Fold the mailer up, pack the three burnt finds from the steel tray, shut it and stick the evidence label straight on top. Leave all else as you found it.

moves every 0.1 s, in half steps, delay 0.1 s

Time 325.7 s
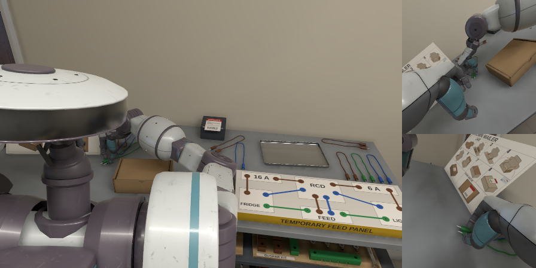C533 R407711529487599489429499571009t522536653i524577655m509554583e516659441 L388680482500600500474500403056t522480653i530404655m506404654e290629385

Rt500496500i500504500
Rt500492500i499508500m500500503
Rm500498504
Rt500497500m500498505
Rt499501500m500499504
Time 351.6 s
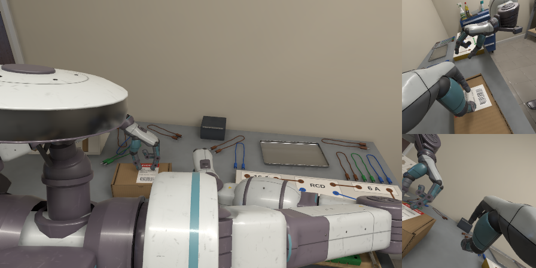C533 R506685482497571570497430571030t521523653i522593655m509555593e610642375 L453691487498597476400496493016t521467653i523417655m509446593e341645434

L501510465506500500500e477500486
L500512472506500500500
L501514479
L500522489
L500522497
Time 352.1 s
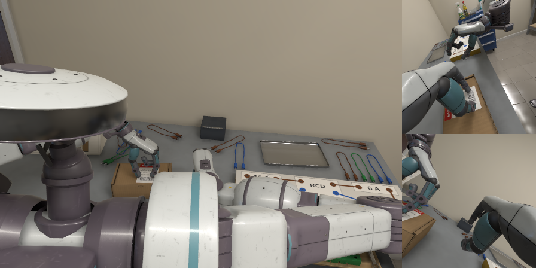C533 R506685482498571570497430571030t521523653i522593655m509555593e610642375 L454695480498598481400497492016t521467653i523416655m509446593e335647430

L500518500
L500516500
hold
L499516501i500498501
hold
hold
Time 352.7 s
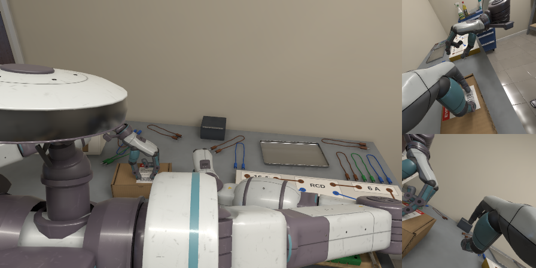C533 R506685482498571570497430571030t521523653i522593655m509555593e610642375 L454695480499598482400497492016t522468653i523418654m509446593e335647430

Li499497501
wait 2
Li499496501
R499500501
R500500500
hold
Li499495501
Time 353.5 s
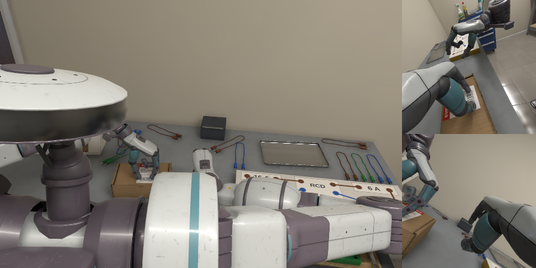C533 R506685482498571570497430571030t521523653i522593655m509555593e610642375 L454695480499598482400498492016t521468653i523418655m509446593e335647430

R500500503
hold
L500510500t499503499i498491501
L500500500t500508499i498487500
L500488500t500511500i497482500
L501476501t500511500i497480499
L494468503t500509501i499492500
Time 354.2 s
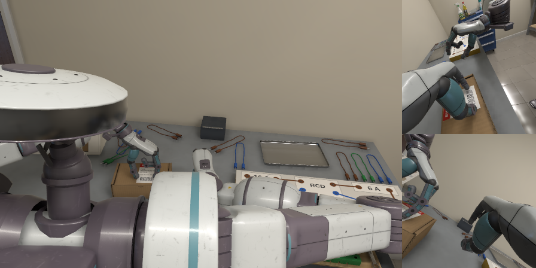C533 R506685482498571570497430571030t521523653i522593655m509555593e610642375 L454693480499598481400497492035t521478653i521399655m509446593e335646430

L482466507i501500500
L460464517504500499500i501505500e476474493
L436460527508500500500e462468484
L418456534511500500500e453470476
L408454538511502500500e452472472
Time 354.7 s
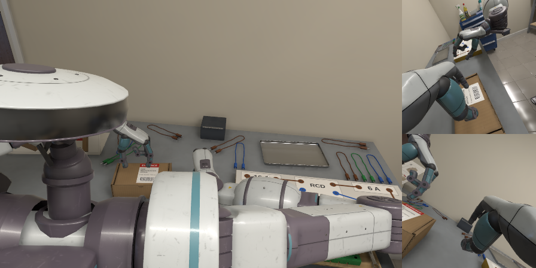C533 R506684482497571570497430571030t521523653i522593655m509555593e610641375 L441682485499599487400498492040t521484654i521401655m509446593e327640427

L404450543511500500500e452472472
L402450544511500500500e455472472
L402454541511500500500e460474472
L402452541511500500500e463474472
L425462533508500500500e475480480
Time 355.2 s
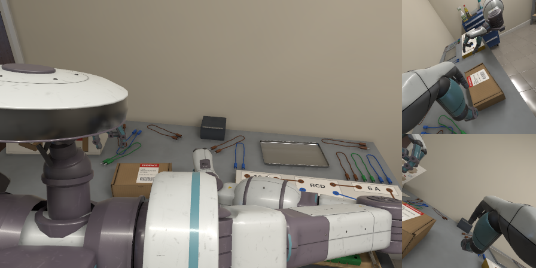C533 R506684482497571570497429571030t521523653i522593655m509555593e610641375 L415669497500600498400500492040t521484654i521401654m509446593e316632419

L465484516
hold
L503502500
hold
hold
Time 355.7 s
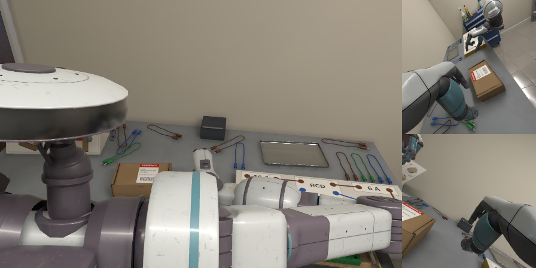C533 R506685482498571570497430571030t521523653i522593655m509555593e610641375 L410667499499600499400499492040t521484654i521401654m509446593e314631418

hold
hold
L501500499
hold
hold
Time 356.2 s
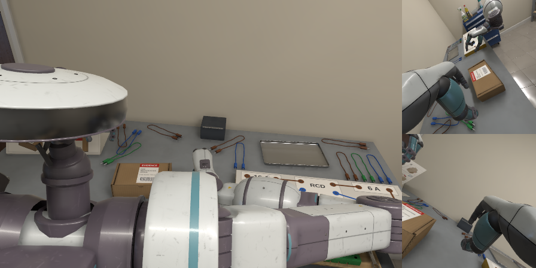C533 R506685482498571570497430571030t521523653i522593655m509555593e610641375 L410667499499600499400499492040t521484654i521401654m509446593e314631418

hold
hold
hold
hold
hold
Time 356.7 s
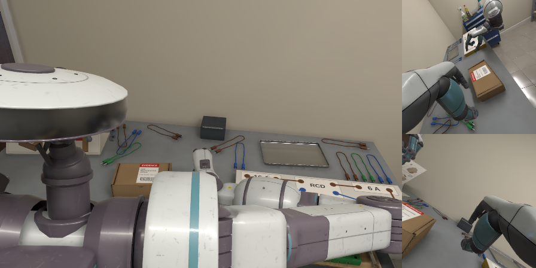C533 R506685482498571570497430571030t521523653i522593655m509555593e610641375 L410667499499600499400499492040t521484654i521401654m509446593e314631418

hold
hold
hold
hold
hold
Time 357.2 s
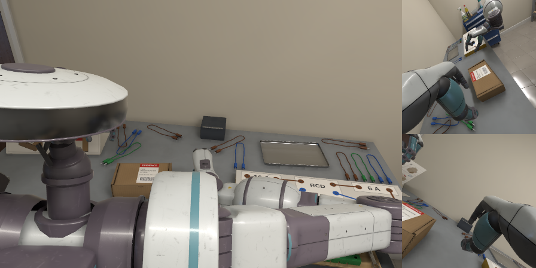C533 R506685482498571570497430571030t521523653i522593655m509555593e610641375 L410667499499600499400499492040t521484654i521401654m509446593e314631418

done
